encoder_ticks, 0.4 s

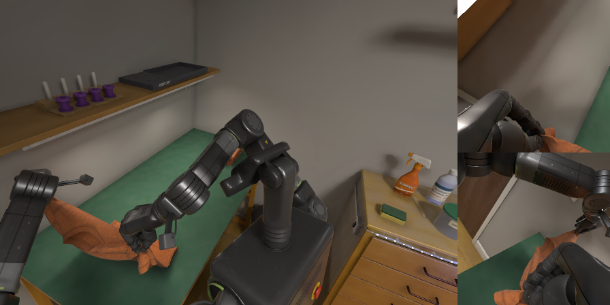R joints 140 -6 -82 103 -92 72 -103, 298 215 263, 10 2 -99, 75 66 9, 0, tips 15 36 123, 21 48 125, 3 46 125, -12 47 122, -28 49 110. L joints 113 57 -81 93 66 -62 24, 643 321 264, 37 11 -92, -91 23 -34, 0, tips 14 -40 125, 22 -49 125, 7 -51 125, -13 -47 122, -28 -49 110. Torso joints 186. Base. Camera -77 362 776, 54 -66 -52, -74 -67 8
3642,1981,1111,3224,1003,2872,879,0,15,36,123,21,48,125,3,46,125,-12,47,122,-28,49,110,3334,2697,1124,3105,2797,1345,2326,0,14,-40,125,22,-49,125,7,-51,125,-13,-47,122,-28,-49,110,186,0,0,2048

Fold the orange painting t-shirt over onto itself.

3642,1978,1111,3221,1003,2872,878,0,20,72,104,18,26,113,5,36,119,-12,48,122,-28,49,110,3334,2698,1124,3104,2798,1346,2325,0,20,-80,101,18,-26,113,5,-40,120,-13,-47,122,-27,-49,110,186,29,-95,2048
